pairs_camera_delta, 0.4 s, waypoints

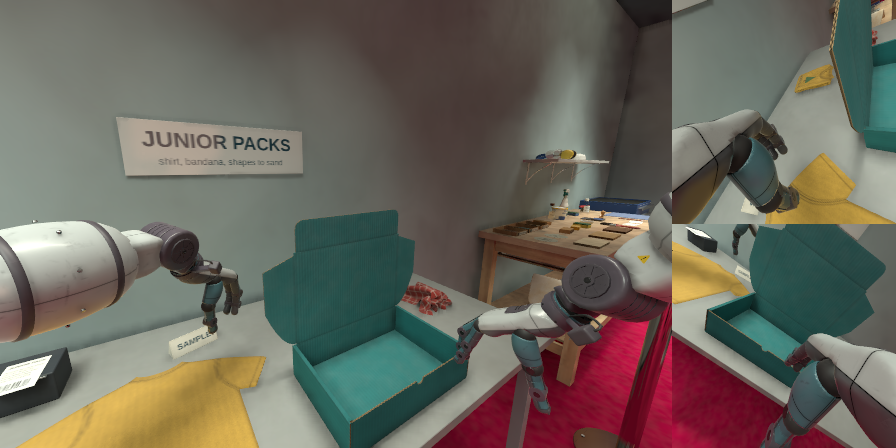R 309 291 503, 0 98 21, -57 -17 80, 119, tips 21 -14 152, 30 130 154, 6 130 155. L -288 235 668, -1 98 22, -18 21 -96, 59, tips 21 -18 154, 30 -98 154, 6 -98 154. Base. Head -35 12. Camera 540, 0 -98 -21

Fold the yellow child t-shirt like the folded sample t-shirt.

R: position x=-2 y=+1 z=+3 rotation rx=-0.2 ry=+0.0 rz=-0.2 | L: position x=-2 y=+3 z=+4 rotation rx=-0.2 ry=+0.0 rz=-0.1 grip=-1 thumb thumb_x=+0 thumb_y=+0 thumb_z=+0 index index_x=+0 index_y=+0 index_z=+0 middle middle_x=+0 middle_y=+0 middle_z=+0 | base forward=-25 left=+0 turn_left=+0.0
